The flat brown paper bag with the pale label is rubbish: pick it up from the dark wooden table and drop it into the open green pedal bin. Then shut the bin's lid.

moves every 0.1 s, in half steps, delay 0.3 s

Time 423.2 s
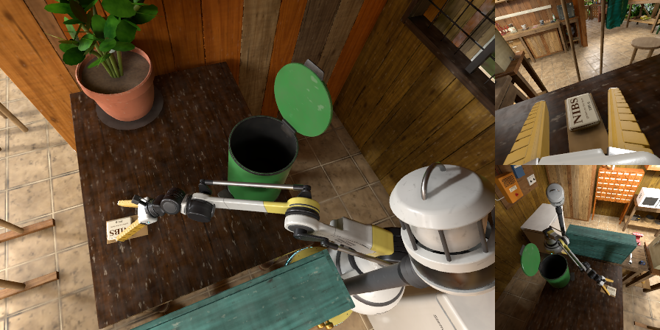C561 R400767328416552485483500599111e560705317

R484546497500504502500
R480562496500504500500
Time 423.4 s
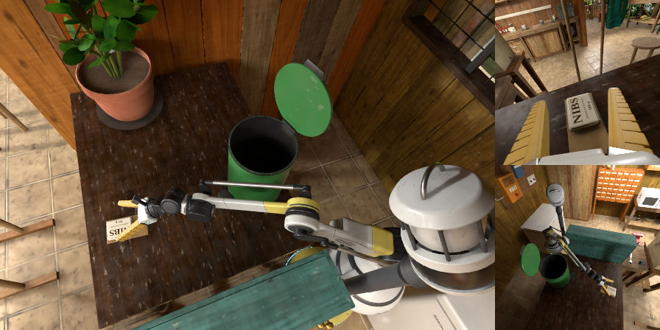C561 R400767328416552485483500599111e560705317

R484564497
R490556497
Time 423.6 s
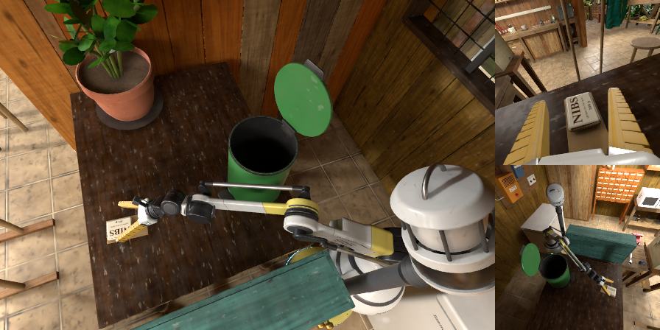C561 R399772327415551487484500599111e558710317

R496546498
R500532500
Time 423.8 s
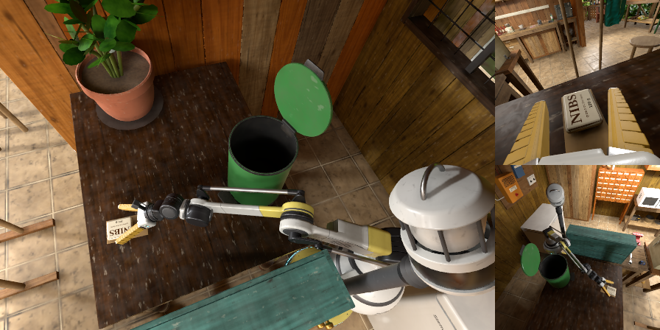C561 R397779327415551487485500599111e556717317

R500520500
R500510500
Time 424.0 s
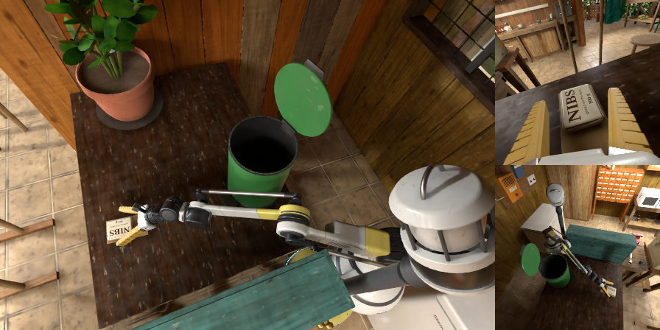C561 R396785326415551487485500599111e556721317

hold
R500500500500502500460
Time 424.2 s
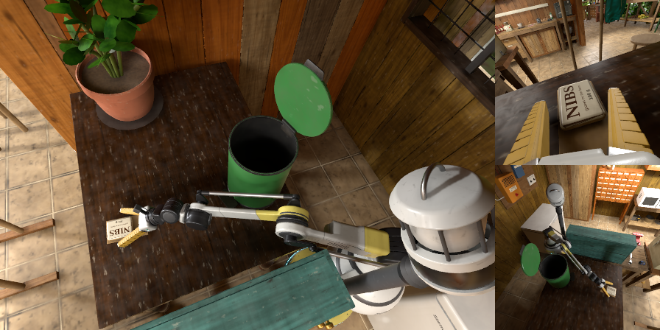C561 R396787327415551487485500599111e555723317

R500500500500502500460
R500500500500500500460
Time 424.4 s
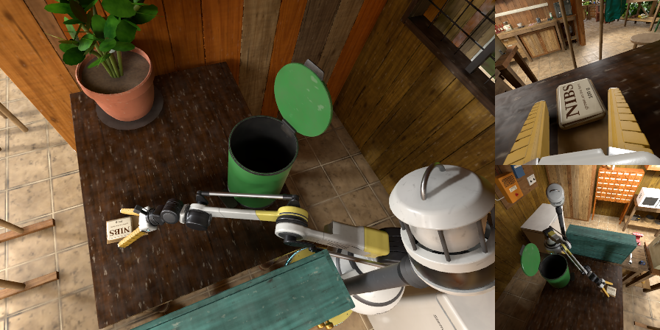C561 R396787327415551487486500599111e555723317

hold
hold
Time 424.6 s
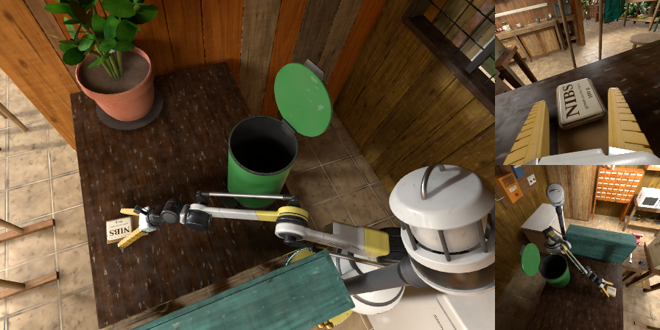C561 R396787326415551488486500599111e555723316

R500500500500500500461
hold
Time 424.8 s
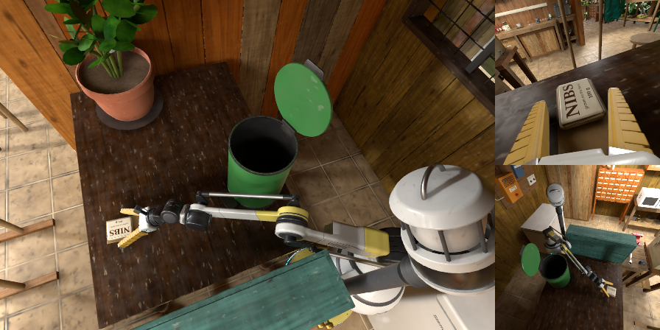C561 R396787327415551488486500599097e555723316

hold
hold
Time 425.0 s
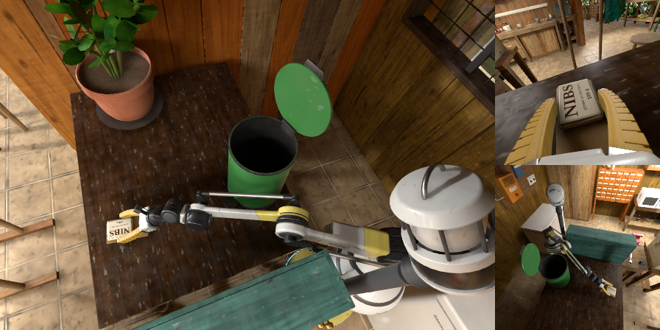C561 R396787326415551488486500599078e555722316

hold
hold
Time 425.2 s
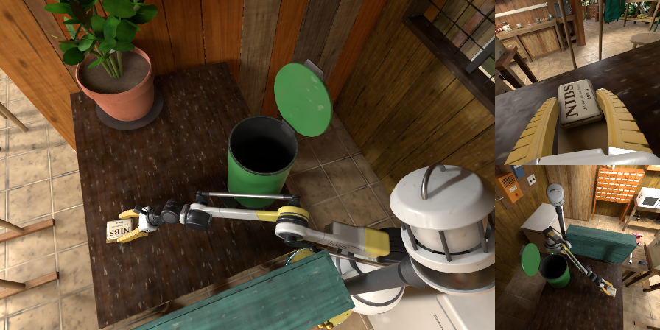C561 R396787326415551488486501599073e555722316

hold
hold
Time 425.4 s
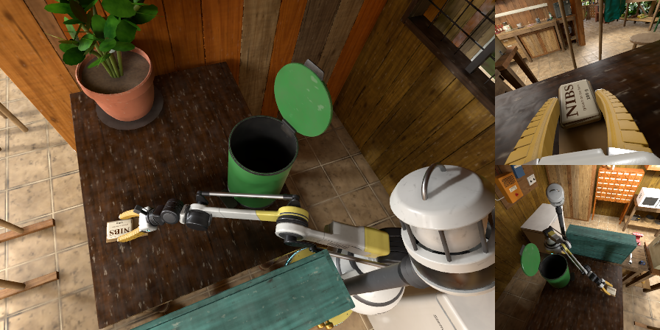C561 R396787326415551488486501599069e555722316

hold
hold
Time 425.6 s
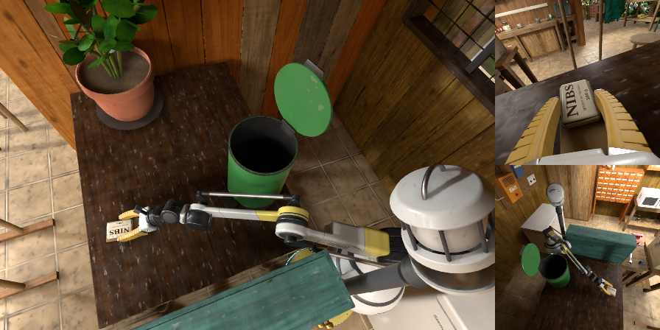C561 R396787326415551487486501599067e555722316

hold
R498496502502500500490e500494500
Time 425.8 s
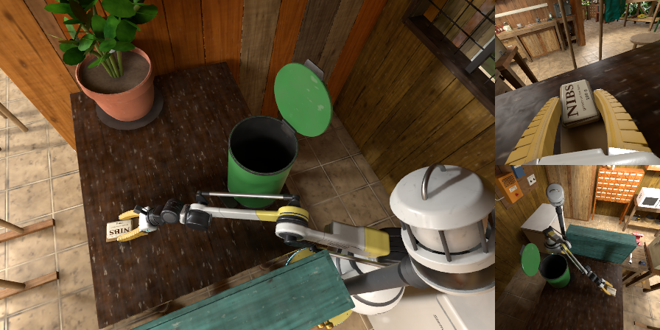C561 R396787326415551487486501599066e555722316

R498480502e500480500
R500462500e500462500
R502448498e502450500
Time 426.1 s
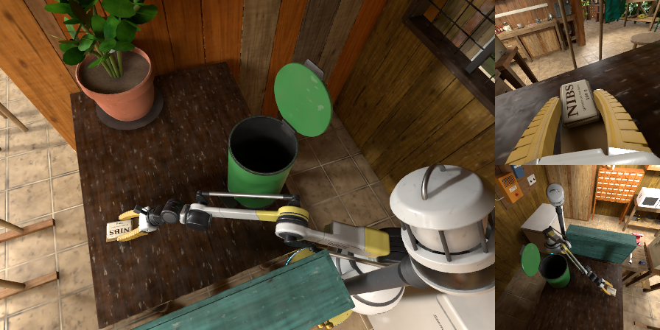C561 R396787326415551487486501599065e555722316

R500442500e502446500
R500452500e500454500
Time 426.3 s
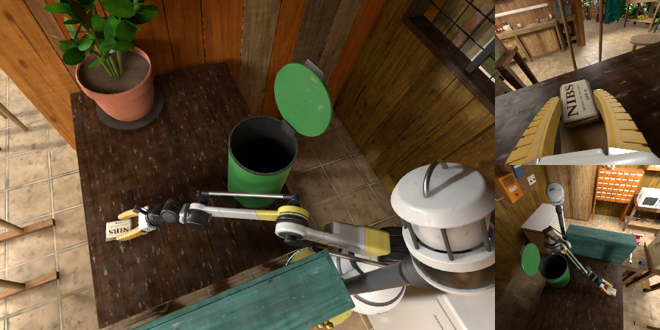C561 R396784327415551488486500599065e555718316

R500458500e500458500
R500460500e500460500
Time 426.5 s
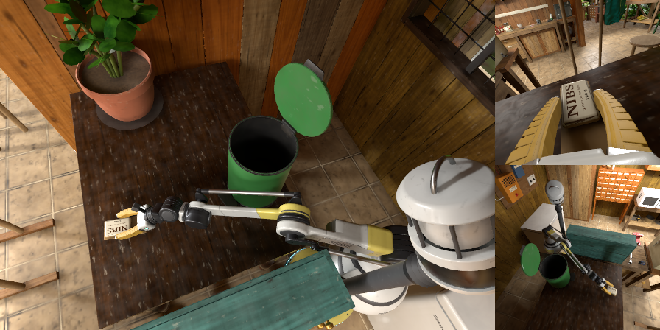C561 R396776326415551488486500599064e556712316

R500462500e500462500
R500468500e500464500
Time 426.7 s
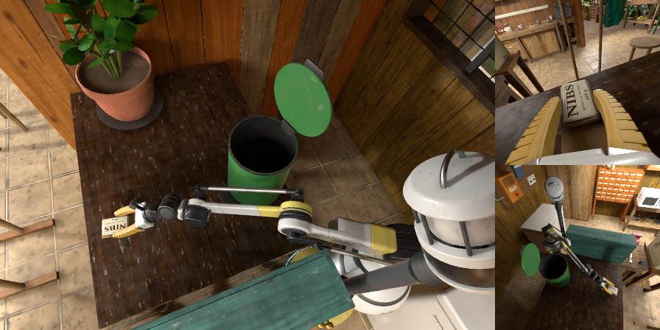C561 R396772327415551488486500599064e556707316

R500482500e498478500
hold
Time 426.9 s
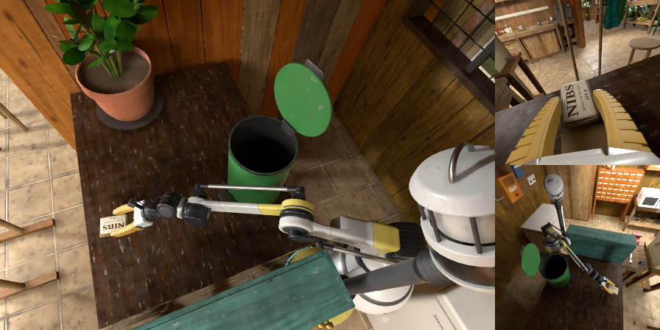C561 R396768326415551488486500599064e556703316

R500500500
hold
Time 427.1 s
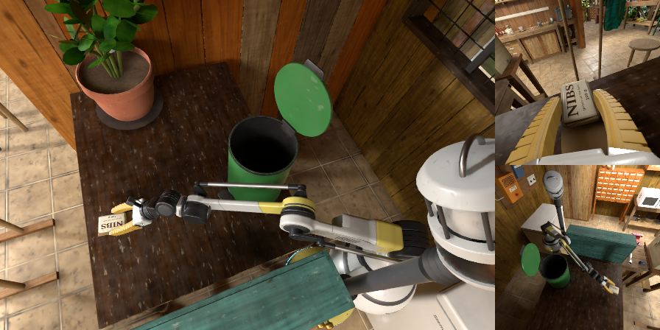C561 R396765326415551488486500599064e555700316

hold
hold
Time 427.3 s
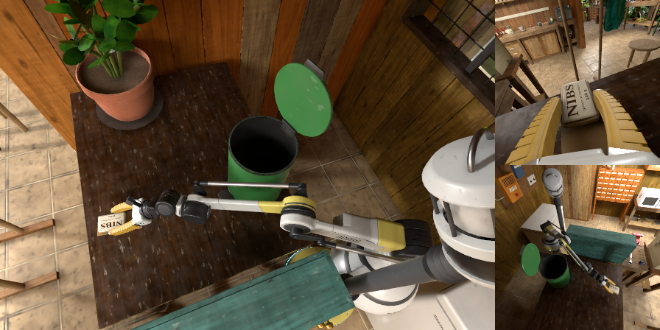C561 R396765327415551488486500599064e555701316

R502468500500502498500
R504436502500504498500
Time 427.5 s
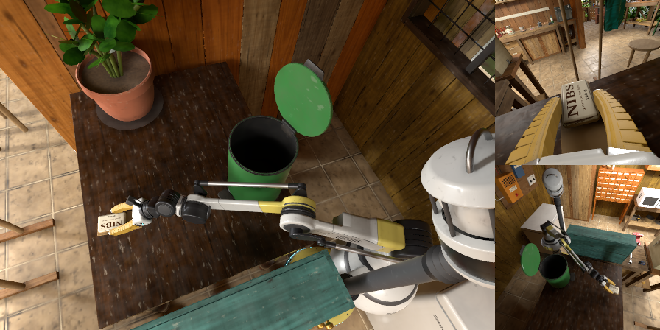C561 R396765326415551488486500599064e555700316

R510412503500506498500
R512400505498508498500
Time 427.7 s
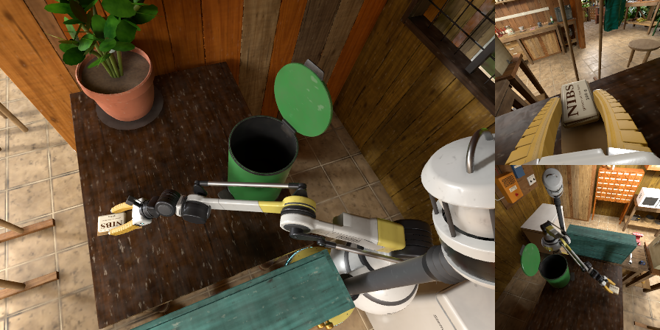C561 R396764327415551488486500599064e556698316

R517398507498508498500
R527396512500508498500
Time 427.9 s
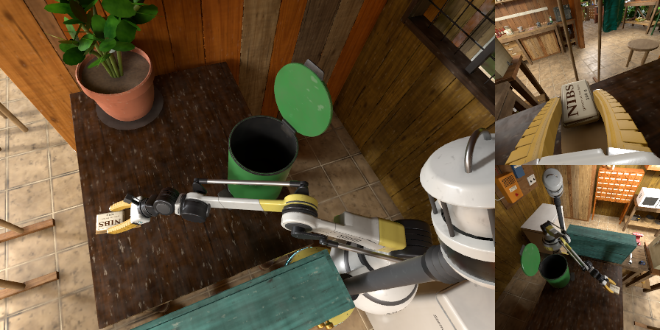C561 R397753327415552490488500599064e557691316

R535398517500510498500
R541402519500510498500
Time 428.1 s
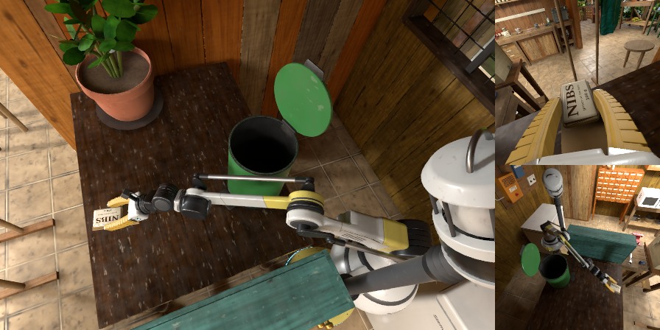C561 R398745328416553492491501600064e560682315

R548406522500510498500
R556412525500510498500
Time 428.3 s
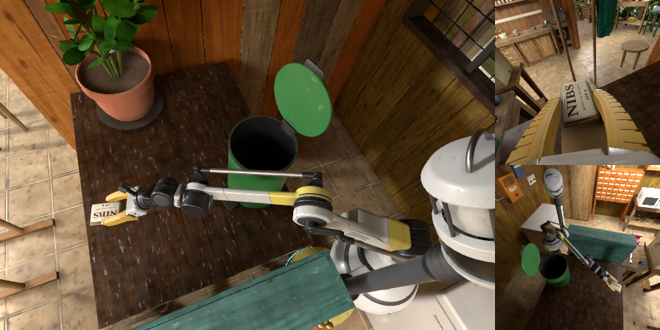C561 R401733329416554494494501600064e564672315

R564418529500510498500
R568428532500510496500
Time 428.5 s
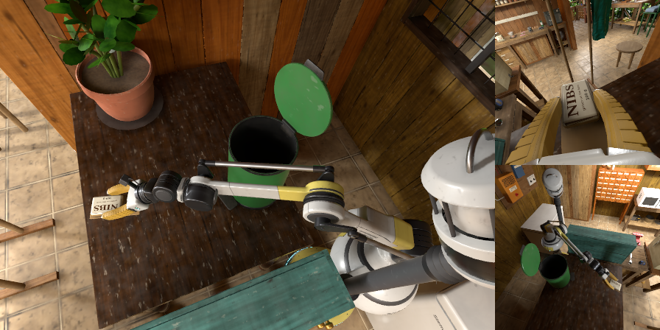C561 R408720332417555498499501600064e569663314

R573434536498510496500
R577440536498508496500
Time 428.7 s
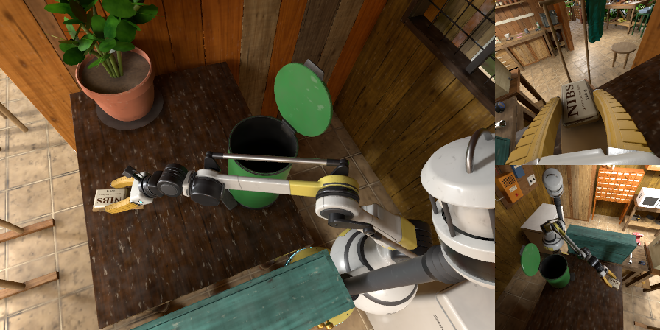C561 R413713334417556501501501600064e575654314

R585446539500508496500
R587454539500510498500
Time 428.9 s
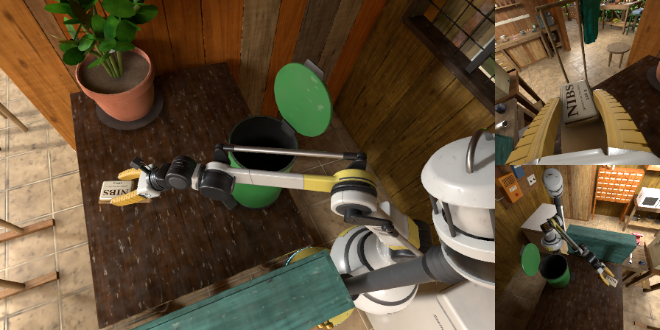C561 R421706338418557504505501600064e583646314

R587460539500510498500
R591466541500510496500
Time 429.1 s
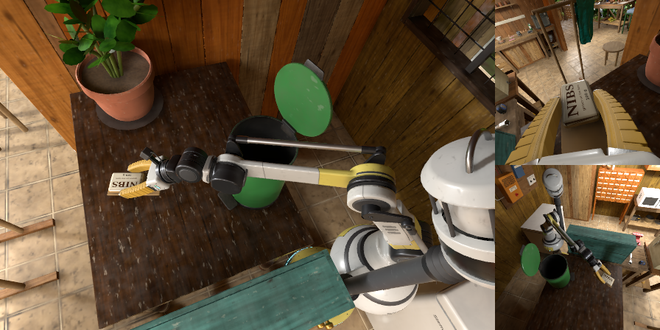C561 R430699342419558506508501600064e591639314

R593474544500510496500
R595478544500510496500
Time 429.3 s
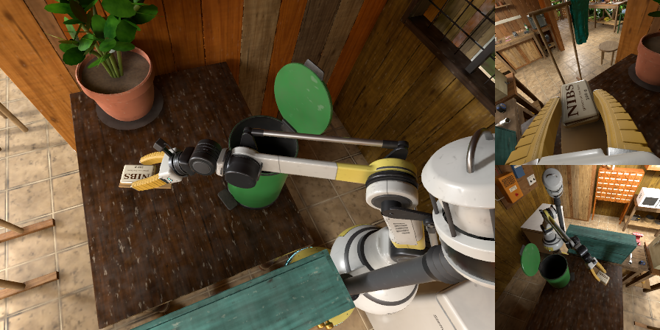C561 R442693347420559510513501599064e599633313

R597482544498510496500
R597488544498508496500
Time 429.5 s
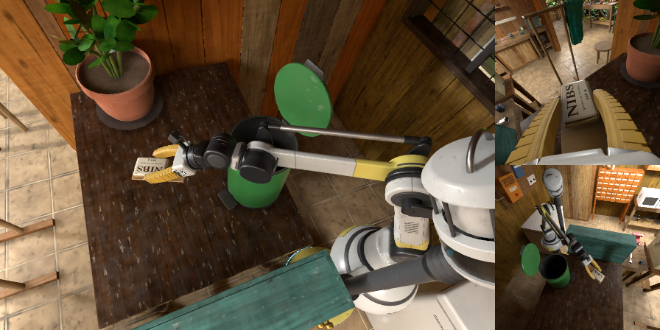C561 R449691350420559512516501599064e607629312

R595494544500508496500
R595498544500510496500
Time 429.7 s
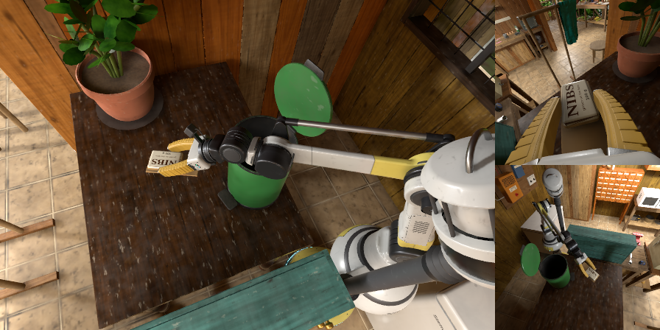C561 R463688357422561515520502598064e616625311

R597504546500510494500
R599506546500510494500
